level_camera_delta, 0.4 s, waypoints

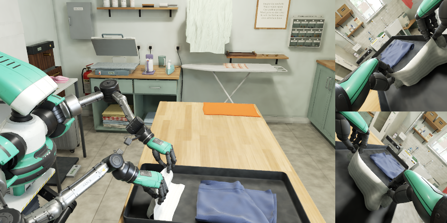R -34 639 803, 24 97 4, 95 -24 18, 0, tips 15 44 122, 22 54 126, 4 52 125, -13 47 122, -28 49 109. L -5 643 988, 23 97 -9, -89 24 40, 0, tips 17 -48 121, 25 -58 126, 4 -56 125, -13 -50 122, -27 -52 109. Base. Camera 879, 0 37 93, 100 0 0

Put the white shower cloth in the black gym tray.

R501513500499500507500t504526487i497479490m500492496r500500499l500500500 L501515500503500507500t502478488i495519492m501507497r500500500l500500500
